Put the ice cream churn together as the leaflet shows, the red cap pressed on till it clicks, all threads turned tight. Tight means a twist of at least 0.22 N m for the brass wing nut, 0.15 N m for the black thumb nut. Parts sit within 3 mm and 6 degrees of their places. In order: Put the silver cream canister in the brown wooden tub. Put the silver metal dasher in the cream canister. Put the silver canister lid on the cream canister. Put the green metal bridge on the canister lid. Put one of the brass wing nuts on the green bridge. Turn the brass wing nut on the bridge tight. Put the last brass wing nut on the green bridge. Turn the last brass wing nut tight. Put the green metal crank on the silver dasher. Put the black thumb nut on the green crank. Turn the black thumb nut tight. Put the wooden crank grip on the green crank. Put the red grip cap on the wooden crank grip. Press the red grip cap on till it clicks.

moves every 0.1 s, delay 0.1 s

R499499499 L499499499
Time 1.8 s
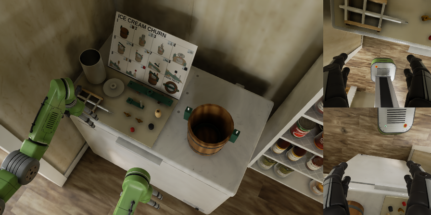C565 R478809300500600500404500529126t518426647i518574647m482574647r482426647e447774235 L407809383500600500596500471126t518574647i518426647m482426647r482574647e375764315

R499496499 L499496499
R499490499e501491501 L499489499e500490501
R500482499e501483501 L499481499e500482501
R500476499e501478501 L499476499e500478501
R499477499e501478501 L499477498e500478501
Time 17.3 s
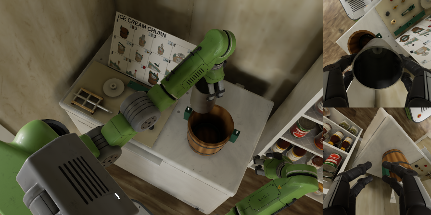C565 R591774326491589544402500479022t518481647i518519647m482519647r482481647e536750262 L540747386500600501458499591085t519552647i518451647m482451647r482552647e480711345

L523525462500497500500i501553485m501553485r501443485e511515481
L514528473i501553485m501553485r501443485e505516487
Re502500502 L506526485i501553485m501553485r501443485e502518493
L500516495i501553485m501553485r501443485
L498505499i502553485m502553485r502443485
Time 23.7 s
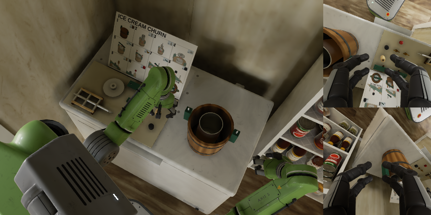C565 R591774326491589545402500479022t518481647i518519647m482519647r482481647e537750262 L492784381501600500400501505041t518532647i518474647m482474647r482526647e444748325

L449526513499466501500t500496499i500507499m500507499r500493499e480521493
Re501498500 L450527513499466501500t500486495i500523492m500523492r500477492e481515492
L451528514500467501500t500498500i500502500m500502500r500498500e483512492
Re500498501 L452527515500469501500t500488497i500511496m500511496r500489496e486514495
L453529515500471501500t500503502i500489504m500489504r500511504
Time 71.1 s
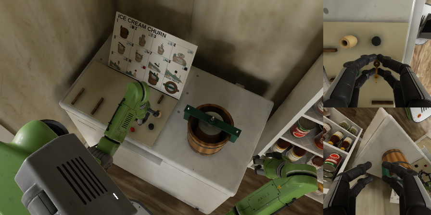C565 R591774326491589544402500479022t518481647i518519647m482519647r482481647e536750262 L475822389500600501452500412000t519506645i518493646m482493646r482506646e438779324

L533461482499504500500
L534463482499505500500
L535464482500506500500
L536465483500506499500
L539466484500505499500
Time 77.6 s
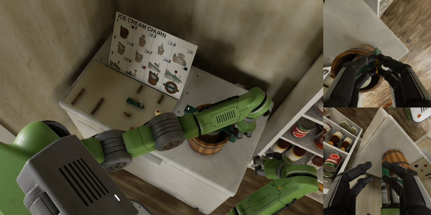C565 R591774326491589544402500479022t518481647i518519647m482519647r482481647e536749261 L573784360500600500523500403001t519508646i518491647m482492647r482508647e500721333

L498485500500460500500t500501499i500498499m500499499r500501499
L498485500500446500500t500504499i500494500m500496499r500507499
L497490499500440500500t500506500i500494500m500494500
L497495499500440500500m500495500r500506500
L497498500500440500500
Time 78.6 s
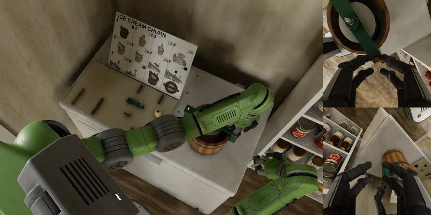C565 R591774326491589544402500479022t518481647i518519647m482519647r482481647e536749261 L573779361500600500581500559015t519515646i518484646m482485646r482515646e501725333

L497500499500439500500
L497500500500439500500
L497503499500439500500
L497506499500443500500t500498500i500502500m500502500r500498500
L498511499500464500500t500496500i500504500m500504500r500496500
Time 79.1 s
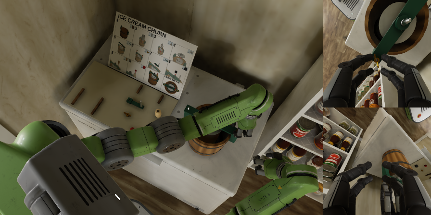C565 R591774326491589545402500479022t518481647i518519647m482519647r482481647e536749261 L573780361500600500482500598016t519516646i518484646m482485646r482516646e501728333

L498513499500491500500
L498509499500521500500t500496500i500504500m500504500r500496500
L497503500500542500500t500496500i500504500m500504500r500496500
L497500500500552500500i500504500m500504500r500496500
L497500500500554500500t500496500i500499500m500504500r500501500
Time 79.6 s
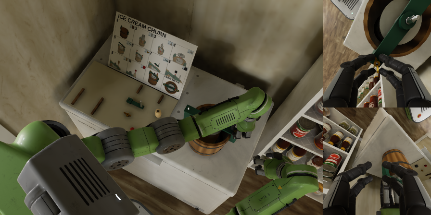C565 R591774326491589545402500479022t518481647i518519647m482519647r482481647e536749261 L573784361500600500512500599005t519510646i518488647m482490646r482511647e501729333

L497499499500554500500t500496501i500499500m500504501
L498499500500554499500m500504501
L498500500500554500500t500499499i500506498m500503498r500494498
L497499500500554500500t500489493i500522490m500517489r500478490
L498499499500554500500t500479486i500537478m500531478r500464479
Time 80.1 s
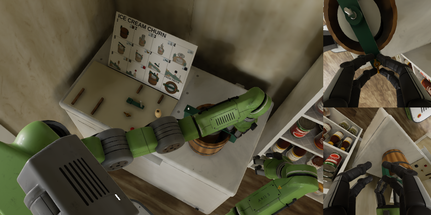C565 R591774326491589544402500479022t518481647i518519647m482519647r482481647e536749261 L573785361500600500585500553002t519506646i518487647m482495646r482512647e500728333

L498498500500554499500t500471479i500544467m500540467r500456467
L498498499500554499500t500472480i500542468r500458468
L497498499500553500500i500541469m500539468r500459469
L497497499500554500500t499473481
L497497499500554500500
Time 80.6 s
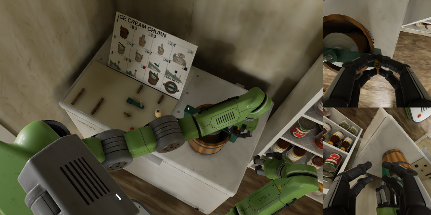C565 R591774326491589544402500479022t518481647i518519647m482519647r482481647e536749261 L573785361500600500586500449000t519504644i518491646m482496645r482509645e500725333

L497497499500554500500
L497497499500552500500t500479487i500533479m500531478r500467479
L497497500500541499500t500493496i500513494m500512494r500487494
L496497500500527499500t500501500i500499500m500499500r500501500
L497492500500503500500t500501500
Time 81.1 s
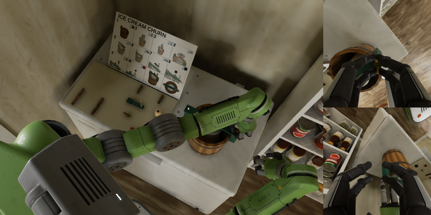C565 R591774326491589545402500479022t518481647i518519647m482519647r482481647e536749261 L573785361500600500527500404000t519505645i518490646m482495645r482510646e500722333

L497488500500481500500t500501500i500498500m500498500r500501500
L497485500500460500500t500501499m500499499r500501499
L496488499500446500500t500505500i500495500m500494500r500505500
L497491499500440500500t500507501m500492501r500504501
L497497499500439500500t500507501r500503501
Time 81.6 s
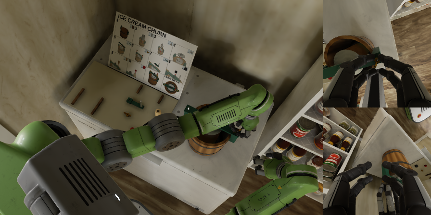C565 R591774326491589545402500479022t518481647i518519647m482519647r482481647e536749261 L573779361500600501575500434007t519510645i518487646m482491645r482513646e500722333

L498498500500439500500t500504501i500498501
L498499500500439500500m500498501r500501500
L498498500500439500500
L497499499500439500500t500501500m500499500
L497499499500439500500
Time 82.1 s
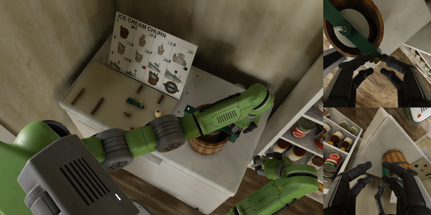C565 R591774326491589545402500479022t518481647i518519647m482519647r482481647e536749261 L573779361500600500592500540015t519515646i518484647m482485647r482516646e501725333

L497499499500439500500
L498499500500440500500
L497501500500439500500
L497503500500439500500
L497504499500443500500
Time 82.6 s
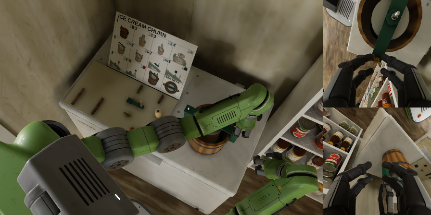C565 R591774326491589545402500479022t518481647i518519647m482519647r482481647e536749261 L573780361500600500504500600016t519516646i518484647m482484646r482516646e501728333

L498502499500464500500
L498501499500487500500
hold
L497499500500500499500
L497498500
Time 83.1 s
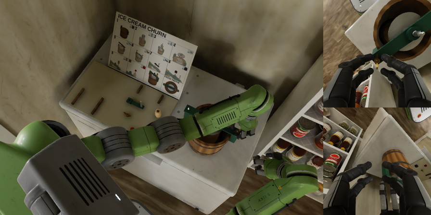C565 R591774326491589545402500479022t518481647i518519647m482519647r482481647e536749261 L573781360500600500462500592016t519516646i518484647m482484646r482516646e501728333

hold
L497500499t500498500i500503499m500502500r500498500
L497506499500497500500t500496500i500506499m500504500r500495500
L497511499i500505500
L497509499500518500500t500496500i500504500m500504500r500495500
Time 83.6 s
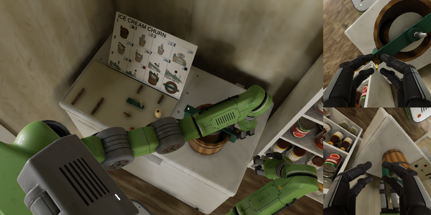C565 R591774326491589545402500479022t518481647i518519647m482519647r482481647e536749261 L573783360500600500459500591010t519513646i518487646m482487646r482514647e501730333

L498502499500541500500t500496500i500504500m500504500r500495500
L498499500500552500500t500496500i500502500m500504500r500495500
L498499500500555500500t500496501i500501500m500504501r500500499
L497499499500555500500t500496500i500500499m500505500r500501499
L497499499500555500500i500501499m500502500r500498499
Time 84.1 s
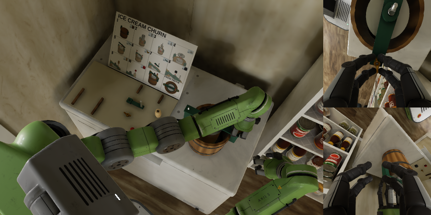C565 R591774326491589545402500479022t518481647i518519647m482519647r482481647e536749261 L573784361499600500536500593003t519508647i518489647m482492647r482511647e501729333

L498499499500555499500t500492495i500516493m500513493r500483493
L498499499500555499500t500481488i500533481m500528481r500465481
L497499499500555500500t499471479i500544467m500540467r500455466
L497498499500555500500m500540467
L497498499500555500500i500541469r500457467
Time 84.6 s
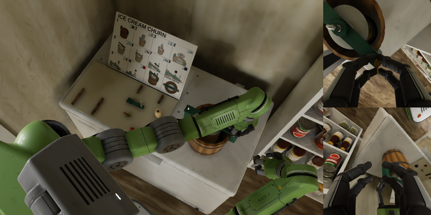C565 R591774326491589544402500479022t518481647i518519647m482519647r482481647e536749261 L573785361499600500598501519000t519505645i518492645m482495645r482509646e500728333

L497498499500555500500t500472480
L497498499500554500500
L497498499499554499500
L497498499499555499500
L497498499500553500500t500478487i500534479m500532478r500466478
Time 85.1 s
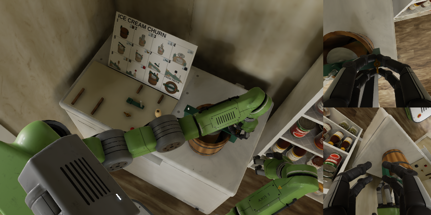C565 R591774326491589544402500479022t518481647i518519647m482519647r482481647e536749261 L573785360500600500561500421000t519505645i518492646m482495645r482508646e500724333

L497498499500542500500t500492496i500513494m500512494r500487494
L497497499500527500500t500501500i500500501m500499500r500501500
L496493499500504500500t500501500i500499500
L497488499500481500500t500501500i500499500m500499500r500501500
L497485500500460500500t500501499i500499499m500499499r500502499
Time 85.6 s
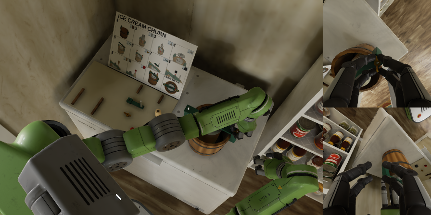C565 R591774326491589544402500479022t518481647i518519647m482519647r482481647e536749261 L573783360499600500530500405002t519507646i518490647m482492646r482510646e500722333

L497486500500446500500t500505499i500495499m500494499r500505500
L497492499500440500500t500507500i500495500m500493500r500505500
L498496499500439500500t499507502m500493501
L498498500500439500500
L497498500501439500500
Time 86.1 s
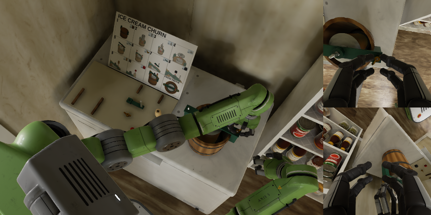C565 R591774326491589545402500479022t518481647i518519647m482519647r482481647e536749261 L573779360500600500597500475013t519514646i518485646m482486646r482515646e500724333

L497499499500439500500t500501500r500501500
L497500499500439500500i500499501
L497499500500439500500
L497499500500439500500
L498499500500439500500
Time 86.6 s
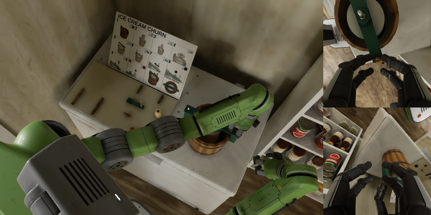C565 R591774326491589545402500479022t518481647i518519647m482519647r482481647e536749261 L573779360500600500565500576016t518516646i518484647m482485646r482516646e501727333

L498500500500439500500
L497503499500439500500
L497505499500444500500t500497500i500504499m500502500r500498500
L498510499500466500500t500495500i500506499m500504500r500496500
L498514500500494500500
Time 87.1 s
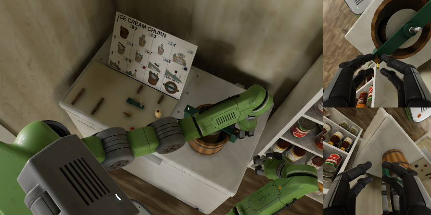C565 R591774326491589545402500479022t518481647i518519647m482519647r482481647e536749261 L573781360500600500466500594013t518515646i518485647m482485646r482515646e501729333

L497511500500526500500t500495500i500505500m500504500r500496500
L497503500500549500500t500495500i500504500m500504500r500496500
L497499500500559500500t500495500i500499500m500504500r500501500
L497499499500561500500t500495500m500504500r500501500
L497499499500561499500i500499500m500504500
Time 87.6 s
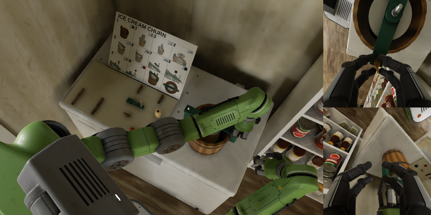C565 R591774326491589545402500479022t518481647i518519647m482519647r482481647e536749261 L573784360499600500531500595003t518507647i518488647m482491646r482513647e501729333

L498500499500561500500t500499500i500502500m500502500r500499500
L498499500500561500500t500489494i500520491m500516492r500480491
L498499499500561500500t500478486i500537478m500531479r500464479
L497499499500561500500t500470477i500545465m500539467r500456467
L497498499500561500500i500543467m500538469r500458469
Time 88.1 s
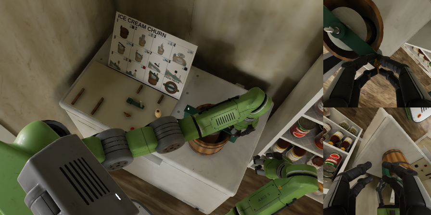C565 R591774326491589544402500479022t518481647i518519647m482519647r482481647e536749261 L573785361499600500600501502000t519503645i518490646m482497644r482510646e500727333

L497498499499561500500t500471479i500542468m500537470r500459470
L497497499499561500500
L497497499500561499500
L497498499500559499500t500478486i500534478m500530479r500467480
L496497499500546500500t500492496i500513495m500511495r500488495
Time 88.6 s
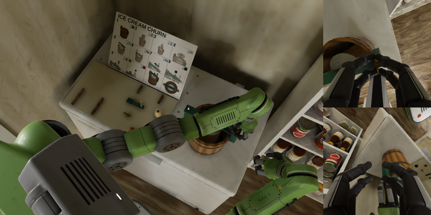C565 R591774326491589544402500479022t518481647i518519647m482519647r482481647e536749261 L573785360500600501555501416000t519503645i518490646m482497644r482510645e500725333

L496497499499528500500t500501500i500500501m500500501r500501500
L497493499499504500500t500501500i500499500m500499500r500501500
L497488499500481500500t500501499i500499499m500499499r500501499
L497485499501460500500t500501500i500499499m500499499r500501500
L497486499500446500500t500507499i500495499m500495499r500506500
